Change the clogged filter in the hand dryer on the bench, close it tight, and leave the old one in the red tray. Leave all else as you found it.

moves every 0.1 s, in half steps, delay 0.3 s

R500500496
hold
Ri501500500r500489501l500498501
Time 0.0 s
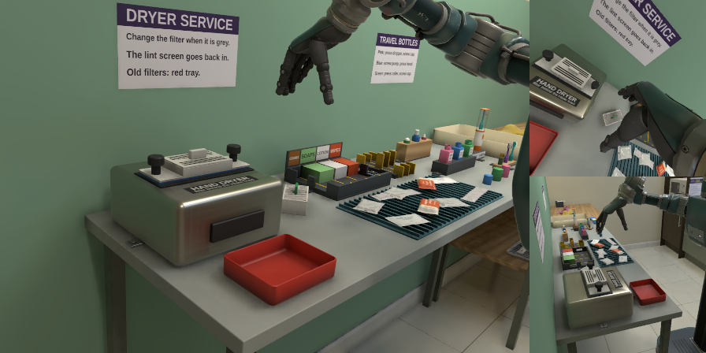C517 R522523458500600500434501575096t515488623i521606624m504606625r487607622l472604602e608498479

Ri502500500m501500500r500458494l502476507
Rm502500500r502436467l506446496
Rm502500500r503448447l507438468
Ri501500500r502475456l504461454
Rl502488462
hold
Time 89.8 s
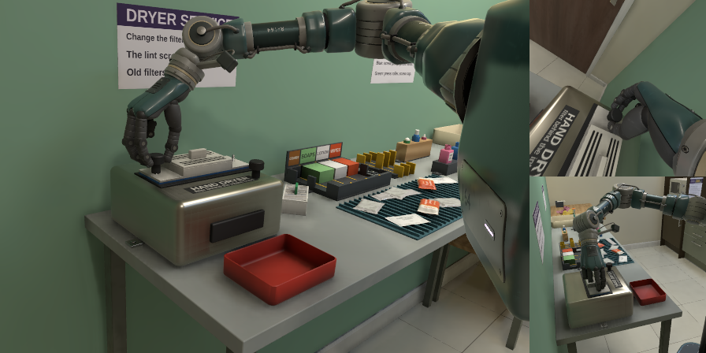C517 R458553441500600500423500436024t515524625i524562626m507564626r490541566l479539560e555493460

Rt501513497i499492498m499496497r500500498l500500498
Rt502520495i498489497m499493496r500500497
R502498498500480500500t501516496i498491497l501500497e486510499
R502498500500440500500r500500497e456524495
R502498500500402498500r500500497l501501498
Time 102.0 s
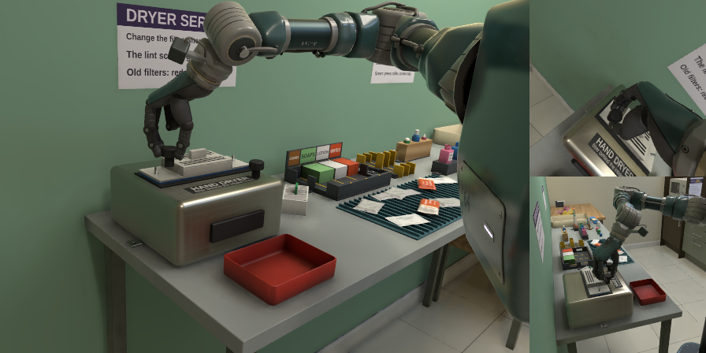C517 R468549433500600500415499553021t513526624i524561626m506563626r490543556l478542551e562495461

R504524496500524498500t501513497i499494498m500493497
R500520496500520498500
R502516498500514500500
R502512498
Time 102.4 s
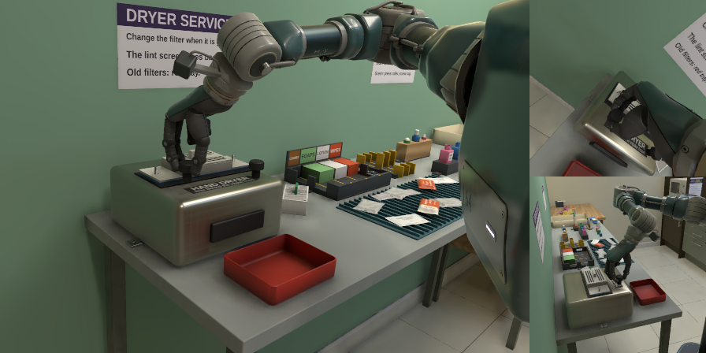C517 R474554428499600500426499567020t515526624i524561625m506562625r490543556l478542551e558495461

hold
R502502498
hold
hold
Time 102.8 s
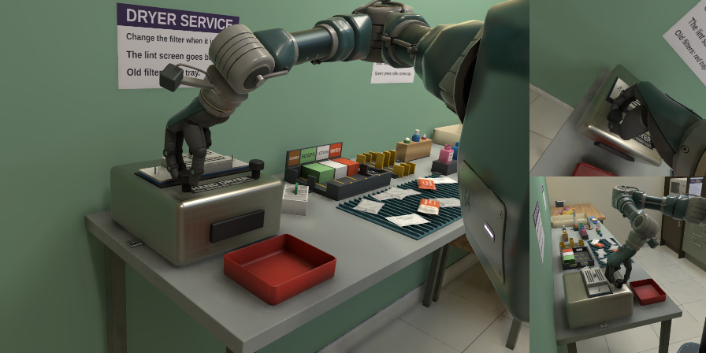C517 R474557428500600500432500573021t515526624i524561625m506562625r490543556l478542551e556495460

R502498496t500508498i499497499m500496498
Rt500501500i500499500m500499500
Rt500499500i500501500m500501500
R500496498t500499500i500501500m500501500
Rt500498500i500502500m500502500
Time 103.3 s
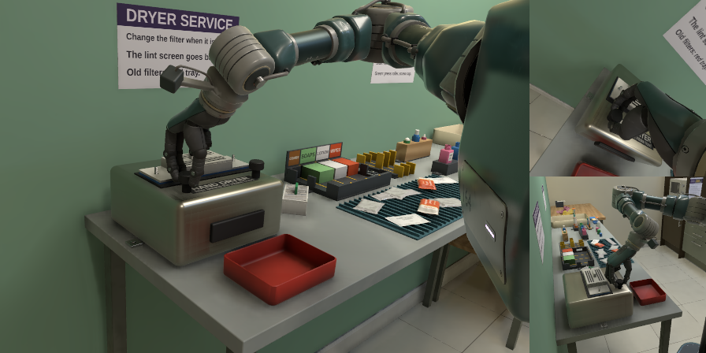C517 R474557428500600500432500573021t515525624i524561625m506562625r490543556l478542551e555495460

R502492498t500498500i500503500m500503500
R502474498t500493500i500510500m500509500r500498502l500499502
R502456500t500496500r500499504l500499503
R502448506t500499500r500498507l501497504
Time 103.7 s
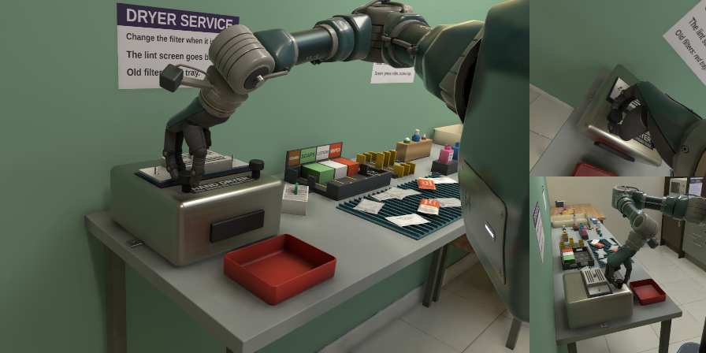C517 R474557428500600500432500573026t515523624i524564625m506565625r490543556l478542551e555495460

R503452516l501498505
R502464536i500501500r500500504l500500503
R504480554r500500502l500500503
R505490574r500500502
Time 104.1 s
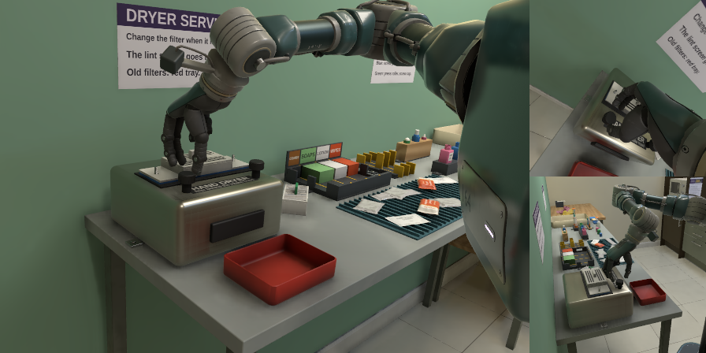C517 R474548430500600500432500573038t515520624i524573625m506573625r490541562l479539555e558494460

R506492586502502500500l501499502
R506496584r500500502
R504500568r500499501l500500501
R503516548
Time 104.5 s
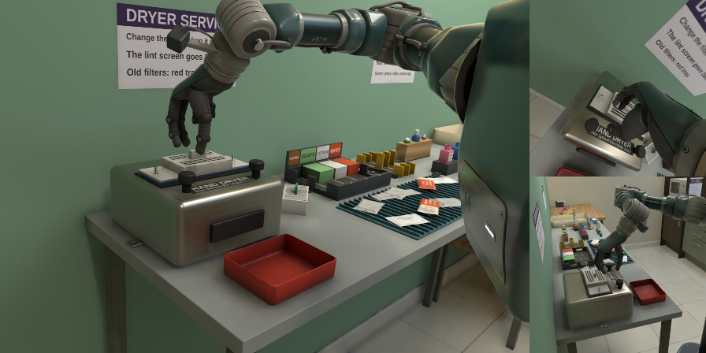C517 R474545444500600500432500573038t515520624i524573625m506573625r490541565l479539558e567498462

R502530530
R503540514500500500500
R502536502
R502522496
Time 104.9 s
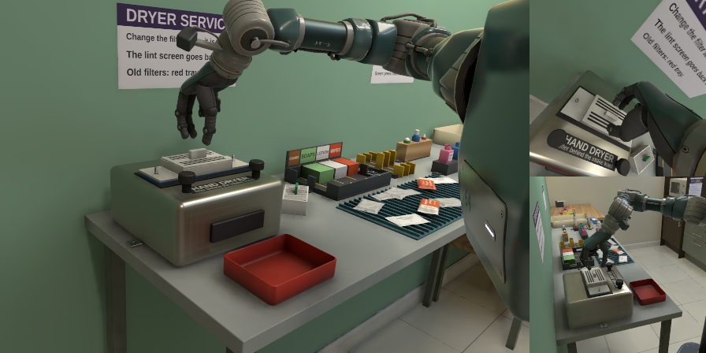C517 R475548455500600500432500573038t515520624i524573625m506573625r490540566l478539559e572501462

hold
hold
hold
hold
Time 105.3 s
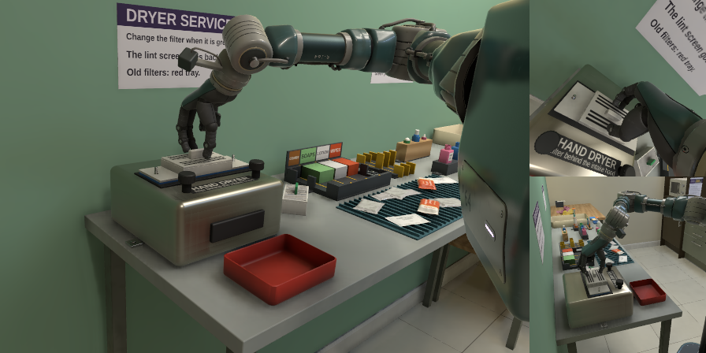C517 R475553456500600500432500573038t515520624i524573625m506573625r490540566l478539559e572502462

hold
R500498498e500492498
hold
hold
hold
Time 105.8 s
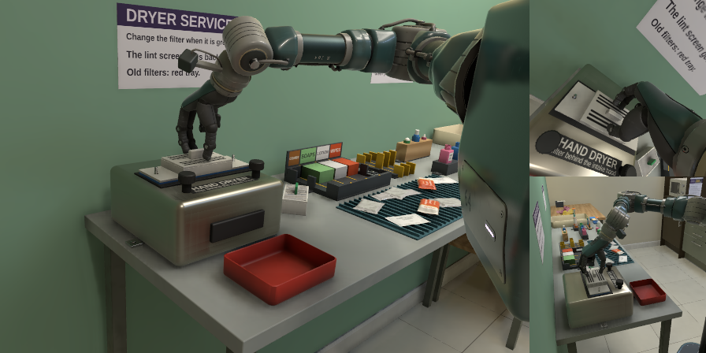C517 R475553456500600500432500573038t515520624i524573625m506573625r490540566l478539559e572502462

hold
Rt500503500i500497500m501498500
Rt500505500i500495500m501495500
Rt500505500i500495500
Rt500505500i500495500m500495500
Rt500504500i500495500m500495500
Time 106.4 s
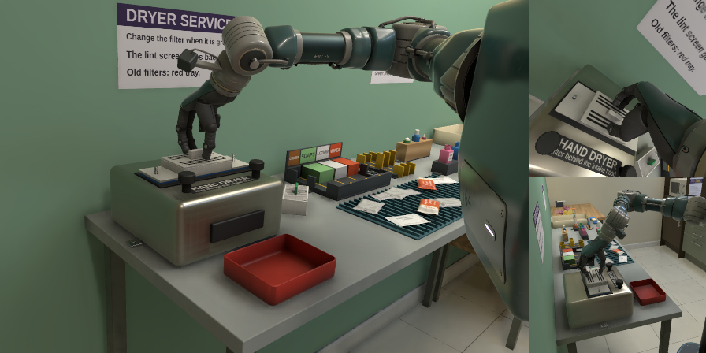C517 R475553456500600500432500573033t515523624i524571625m506571625r490540566l478539559e572501462

Rt500504500i500495500m500495500
Rt500504500i500495500m500495500
Rt500504500i500495500m500495500
Rt500504500i500495500m500495500
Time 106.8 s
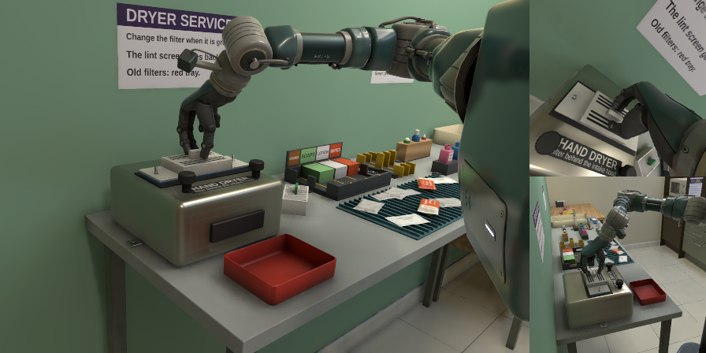C517 R475553456500600500432500573022t515528624i524564625m507564625r490540566l478539559e572501462

Rt500505500i500495500m500495500
Rt500505500
Rt500503500i500499500m499500500
Rt500505498i499497499m499497499
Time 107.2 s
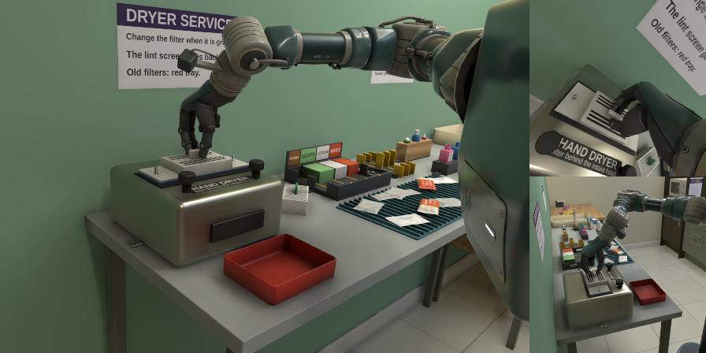C517 R475553456500600500432500573011t515533624i524559626m507558625r490540566l478539559e572501462

Rt501512496i498494498m499494497r500500497l501501498
R502496498t502516494i498491497m500491496
R502486498t502516494r500500497l501501497
R502474498t502517494i499491497r500500497
R502464496m499492496l500500498
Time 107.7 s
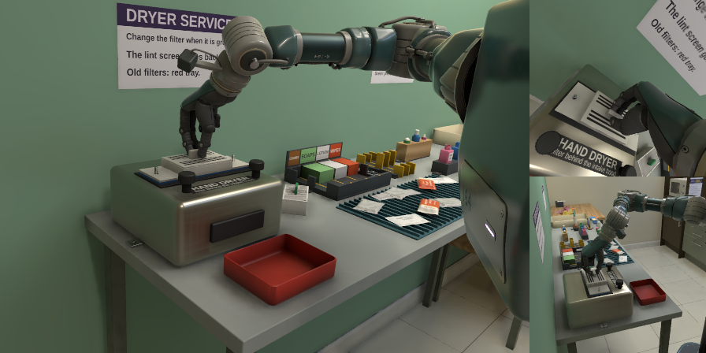C517 R475553456500600500432500573006t515536624i523557625m506557625r490540564l479539558e572501462

R502462498r500500497l500500498
R502460498t501516494r500500497l500500498
R502462498
R500474498t501514495i498492497m500493497r500501497l500501498
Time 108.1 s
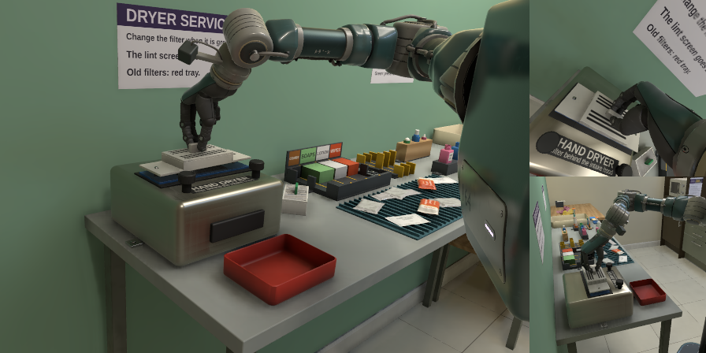C517 R475547456500600500432500573005t515536624i524556625m506556625r490540561l479540555e572501462

hold
R502498498
Rr500501499l500501498
Rt501513495
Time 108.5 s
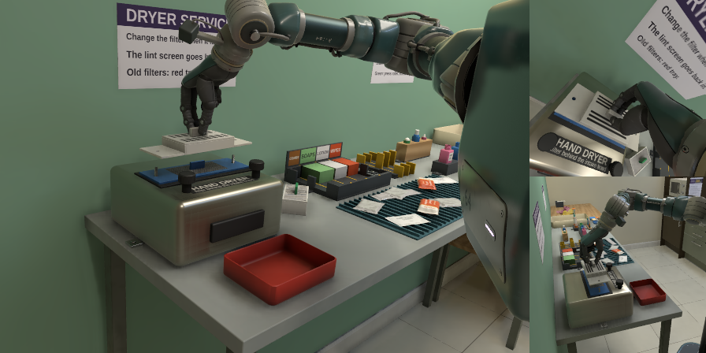C517 R475542456500600500432500573005t515536624i524556625m506556625r490540558l478541553e572500462

Ri499493497r499501499
Rt501513496r499501499
Rt502514495r499502499 B493499500
Rt502516494i498492497m499492496 B480498500
Rt502517494r500501500 B464497500
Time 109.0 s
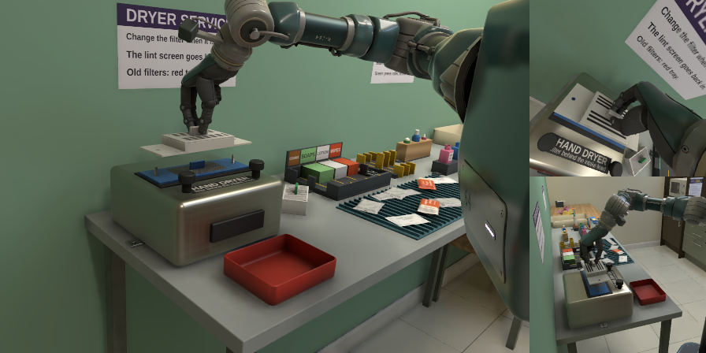C517 R475542456500600500432500573005t515536624i524556625m506556625r490542556l478542551e572500462

B451496500
B443495500
R502498496 B439495500
B440495500
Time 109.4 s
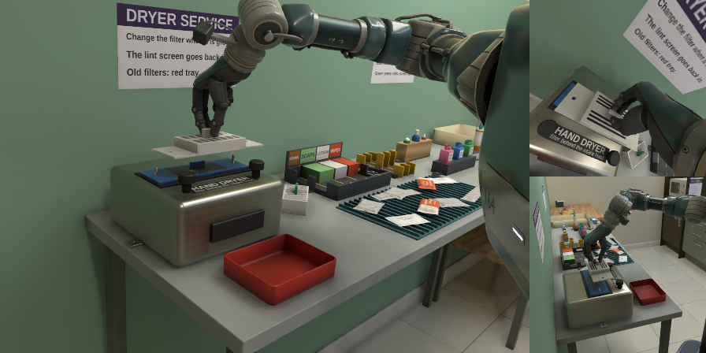C517 R490542454500600500432500573005t515536624i524556625m506556625r490543556l478542551e584500460

B445495500
B454496501
B466497501
B480498500
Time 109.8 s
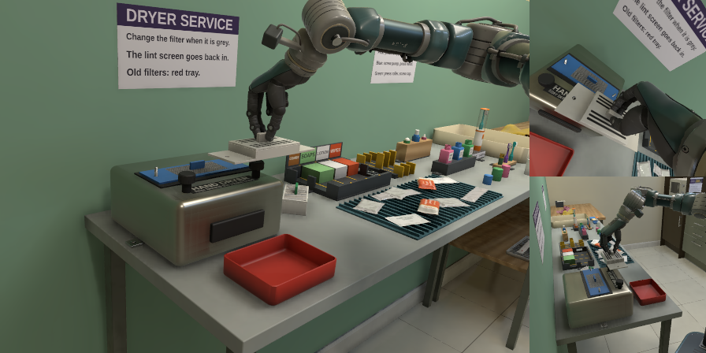C517 R511542452500600500432500573005t515536624i524556625m506556625r490543556l478542551e608500458

hold
hold
hold
hold
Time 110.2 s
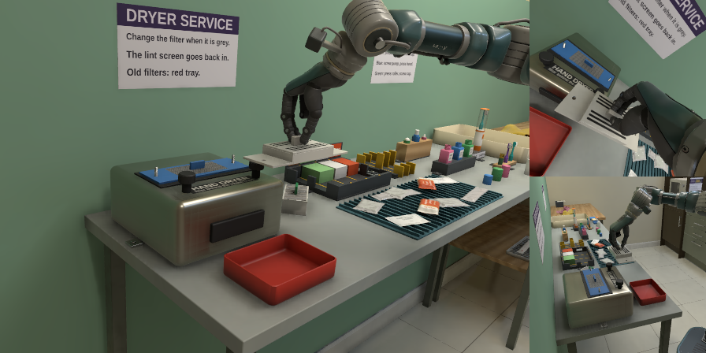C517 R521542451499600500432500573005t515536624i524556625m506556625r490543556l478542551e618500457

hold
hold
hold
hold
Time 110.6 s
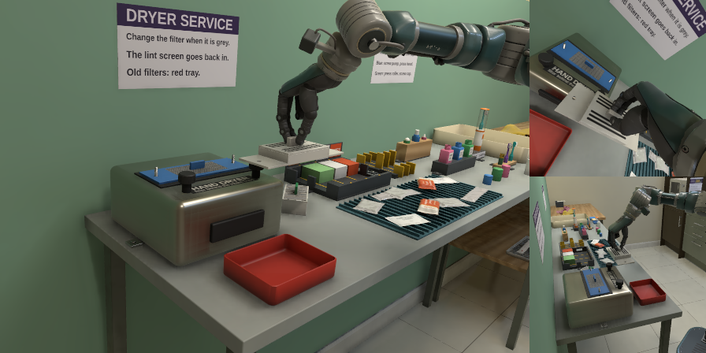C517 R520542451500600500432500573005t515536624i524556625m506556625r490543556l478542551e617500457

hold
R524498504
R551498515
R580504523500502500500
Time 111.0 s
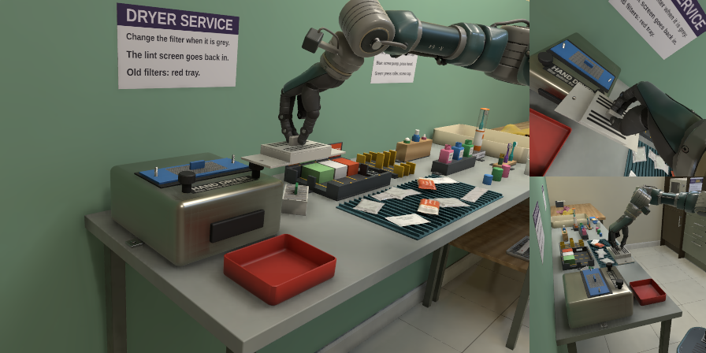C517 R520542451500600500432500573005t515536624i524556625m506556625r490543556l478542551e617500457

R590514526
R582540523500502500500
R563566518
R537590508e549540481
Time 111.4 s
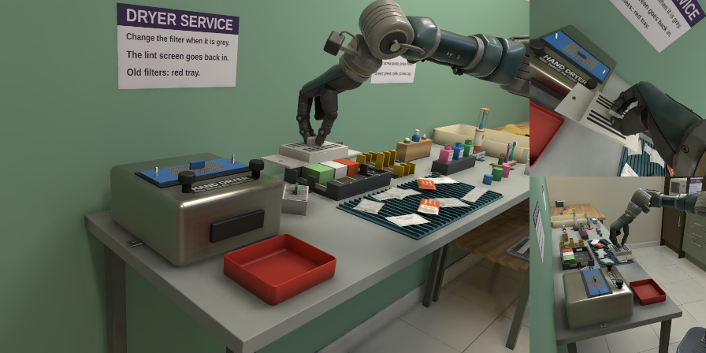C517 R536545456500600500432500574005t515536624i524556625m506556625r490543556l478542551e631509455

R516600501
R504604498
R502604498e496478502
R500594496e486472507
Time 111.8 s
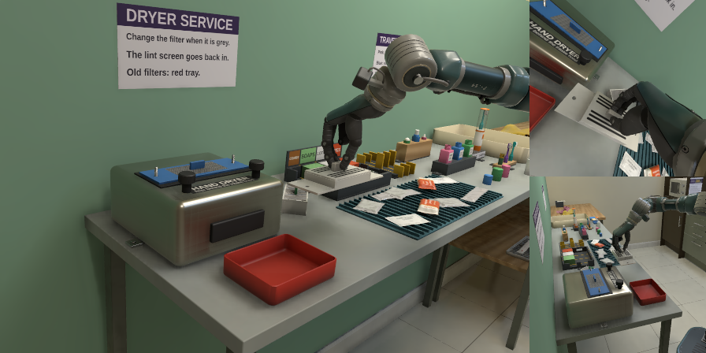C517 R542563458500600500433500574005t515536624i524556625m506556625r490543556l478542551e642517452

R500580494e483474509
R502556496e486482507
R502536498
hold
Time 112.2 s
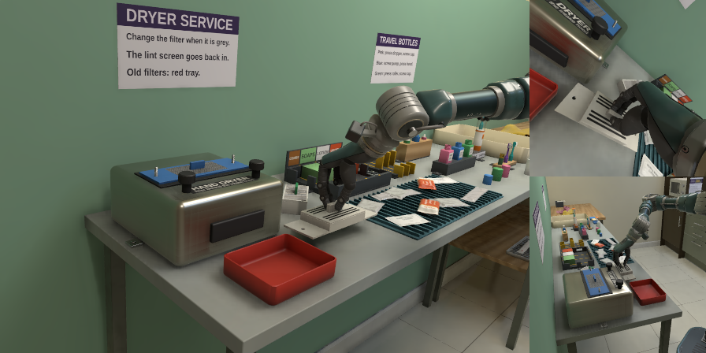C517 R542580458500600500433500574005t515536624i524556625m506556625r490543556l478542551e639513453

R502504498500500500500
hold
hold
R502502498t501508498i499496499m500496499
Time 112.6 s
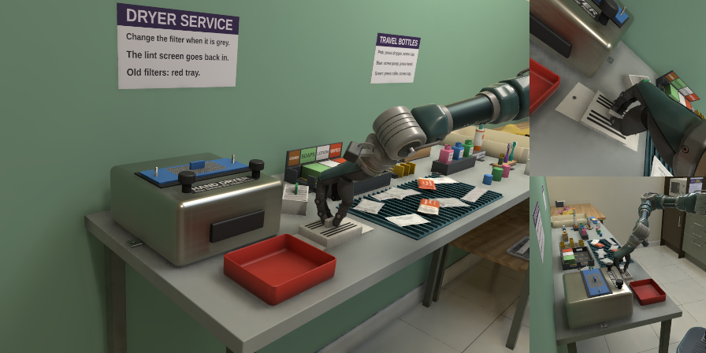C517 R542584458500600500433500574005t515536624i524556625m506556624r490543556l478542551e638511454

R502500498t500499500i500499500m500499500
Ri500501500m500501500
R502500498t500499500i500502500m500502500
R502498498t500499500i500503500m500503500
R502490498t500498500i500503500m500503500
R500470498t500494500i500507500m500506500r500498503l500499503
R500446498t500495500m500506500r500497504
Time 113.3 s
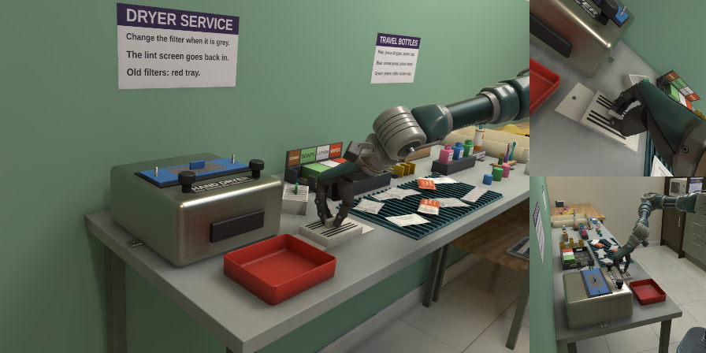C517 R542585458500600500433500574009t515534624i524557625m506558625r490543556l478542551e638511454

R502416498t500497500r500498507l501498506
R502396498l500499504
R498390498r500499503l500500503
R490398499r500500502l500500502
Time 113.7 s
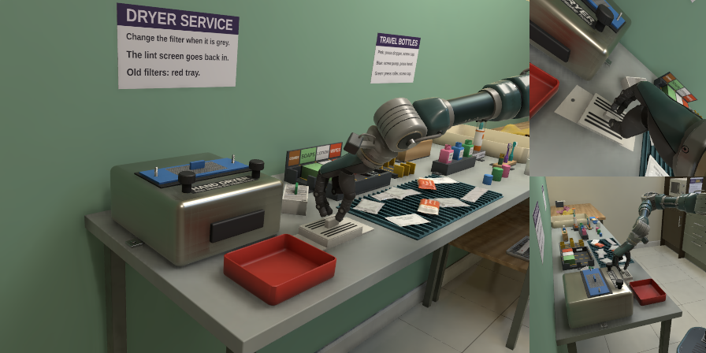C517 R542577458500600500433500574020t515529624i524564625m506564625r490541559l478541553e640512453

R466414498r500500502
R442434498r500500502
R416462496r500500502l501500501
R401484494
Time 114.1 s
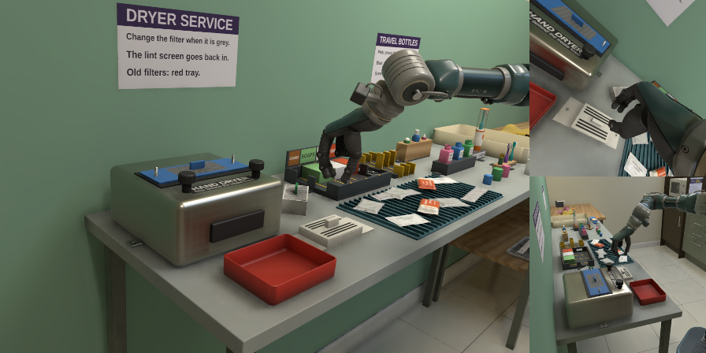C517 R541556458499600500433500574021t515528624i524565625m506565625r490540564l478540558e639511453

R389498495e390464509
R383500496l500499501e388460503
R381498496502498500500
R381500494
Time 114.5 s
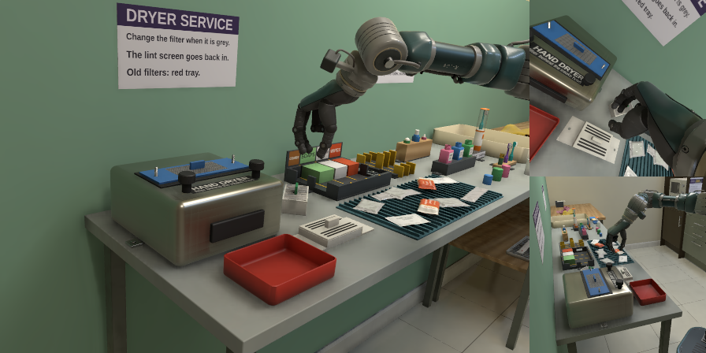C517 R524549457500600499433501574021t515528624i524565625m506565625r490540566l479540559e619504457

R381502494
R383502496500500502500
R396500497
R416504496e416492467
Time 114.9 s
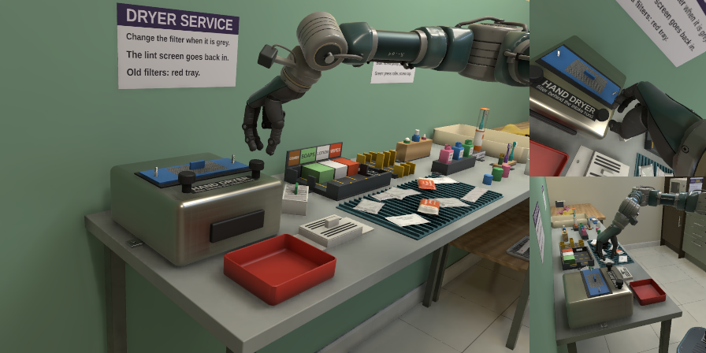C517 R499549457501600500432501574021t515528624i524565625m506565625r490540566l478539560e595498454

R440518496
R460532499
R482542499
R496540498
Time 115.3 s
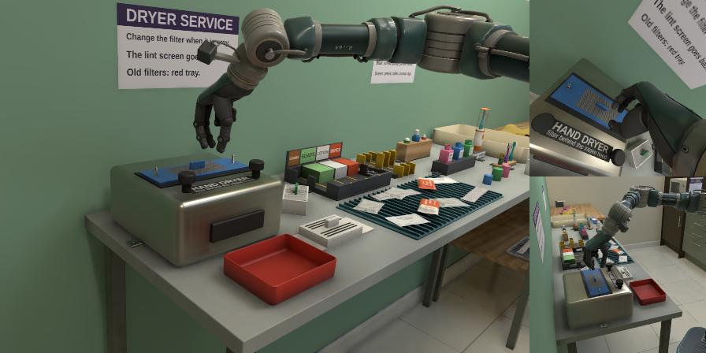C517 R479550457501600500432500574021t515528624i524565625m506565625r490540566l478539560e578496448

R504524498
R504508498500498500500
hold
R502498498500500500500
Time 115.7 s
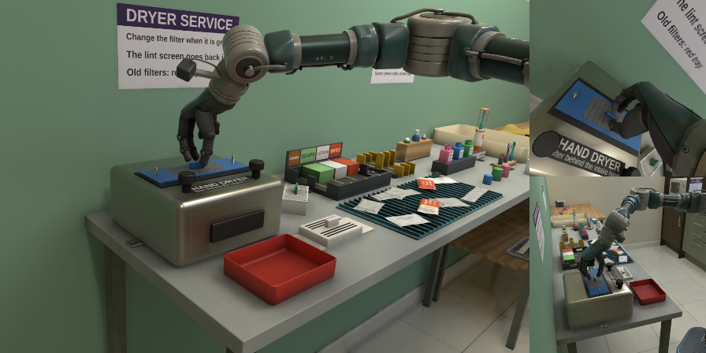C517 R475557457500600500432500574021t515528624i524565625m506565625r490540566l478539560e575499447

hold
R502500498t500504500i500495500m500496500
R500502498
Rt500504500i500495500m500496500
Rt500504500i500495500m500496500
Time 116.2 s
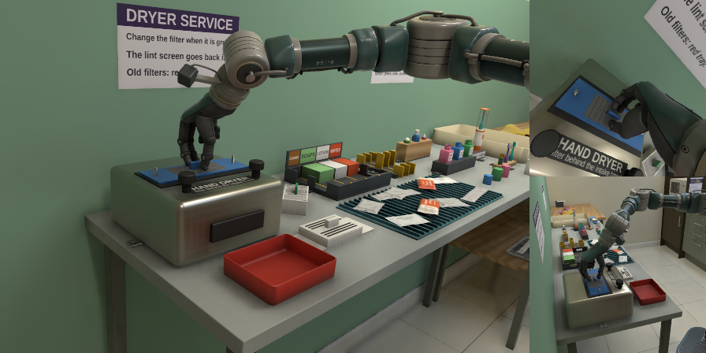C517 R475558457500600500432500573018t515530624i524563625m506563625r490540566l478539560e575499447

R502502496t500504500i500495500m500496500
Rt500504500i500494500m500496500
Rt500499500i500494500m500496500
Ri500494500m500496500
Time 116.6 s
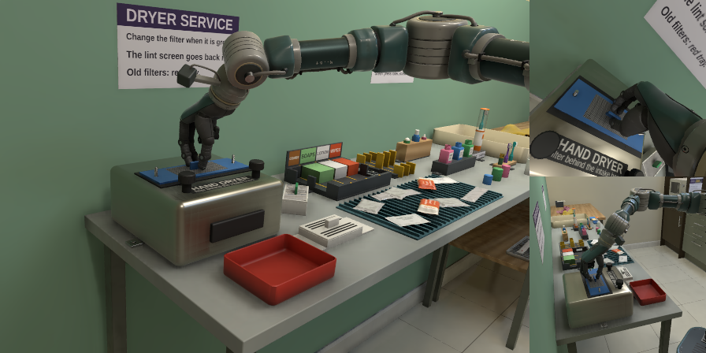C517 R475558457500600500432500573010t515533624i524558626m506559625r490540566l478539560e575499447

Rm500496500
Rm500496500
Rt501505499i499497499m500500499
Rt501512497i498494498m500498498r500500498l501501498
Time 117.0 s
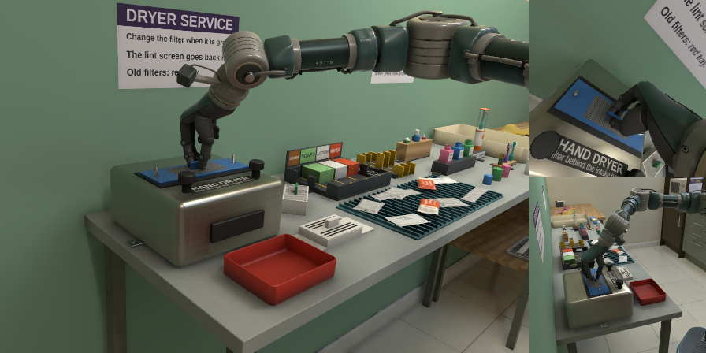C517 R475558457500600500432500573005t515532624i524552626m506553625r490540566l478539560e574499447

R504494496t502518494i497491496m500495496r500500497
R504480498t502517494i497490496l501501497
R502462498t502517494i497489495m499494497r500500497
R502448498t502516495m499494498r500500497l500500498
R510448495l500500498
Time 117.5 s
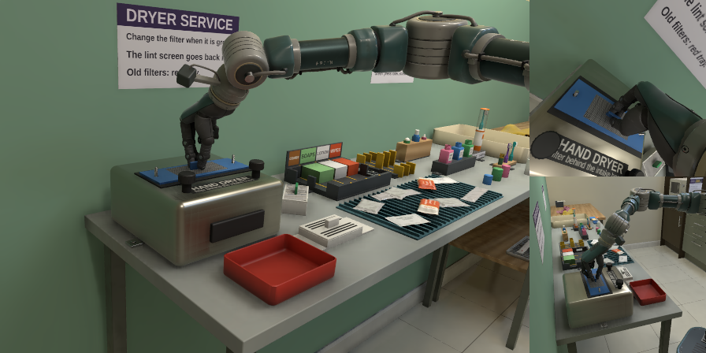C517 R475557457500600500432500573001t515535624i523551626m506552624r490540564l479540558e575499447

R526456492i498489496r500500497l500500498
R549472489
R571486485i498490496r500501497l500501498
R597494484
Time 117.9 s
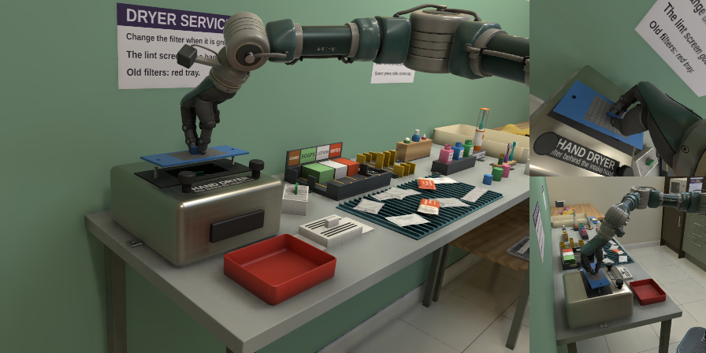C517 R476548457500600500432500573001t514535624i523551626m506552624r490540561l479540555e577496447

R619496478
R635496475500500500500m499493496r500501498l500501498
R639496473
R639496473
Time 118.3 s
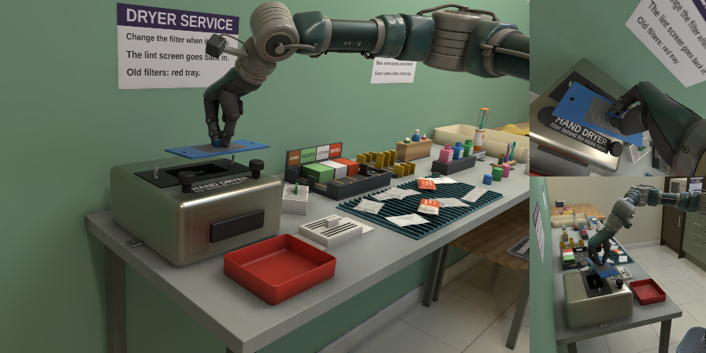C517 R494546454500600500432500573001t514535624i524550626m506552625r490541558l478541553e594497454

R637496475r500501499
R637498475
R639498475500500498500
R631500475e622558470
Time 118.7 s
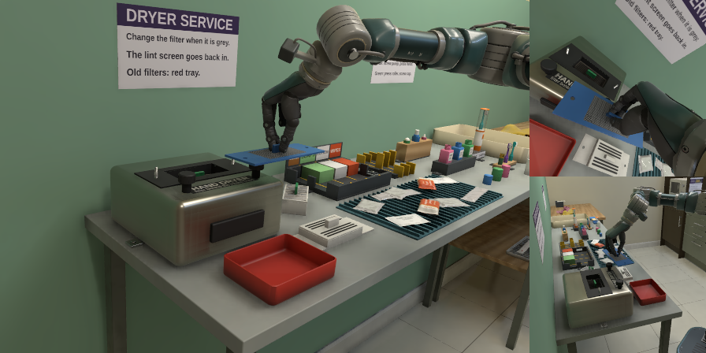C517 R522546449499600500432500573001t514535624i524550626m505552624r490542556l478542551e618504457

R617504478
R593522480500500498500
R573550485
R549574489
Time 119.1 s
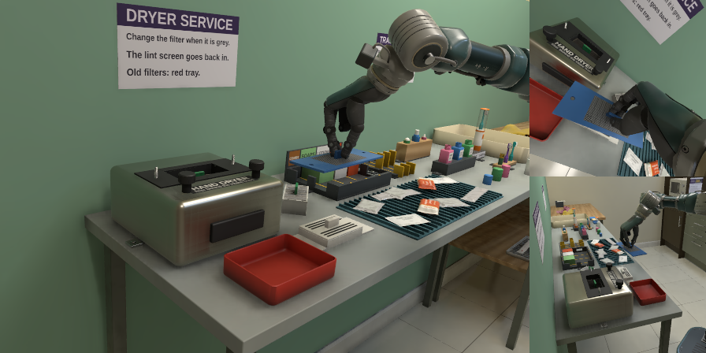C517 R545546445499600500432500573001t514535624i524550626m505552624r490542556l478542551e643514452

R526590494e544516473
R508600495e521508487
R500604498
R498594496
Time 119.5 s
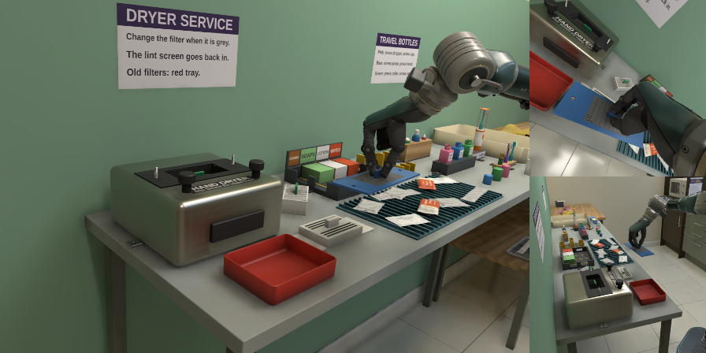C517 R559558442500600500432500573001t514535624i524550626m505552624r490542556l478542551e656519445

R500574496500500502500
R500546496
R500520498
hold
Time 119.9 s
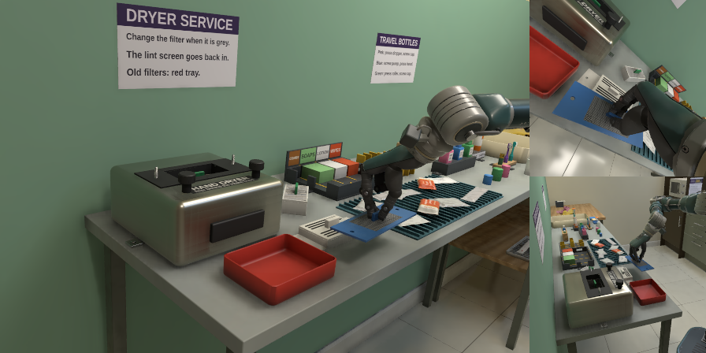C517 R559578442501600500432500573001t514535624i524550626m505552624r490542556l478542551e655518446

hold
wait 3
R498500498
hold
hold
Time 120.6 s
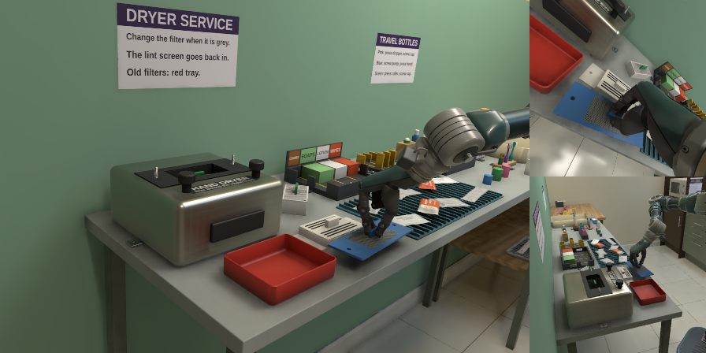C517 R559582442500600500432500573001t514535624i524550626m505552624r490542556l478542551e655517446

R500498498
hold
R500502498500502500500
R500518496500510500500e487488511
R500534496500516500500e469476520
R500538496500514500500e467480518
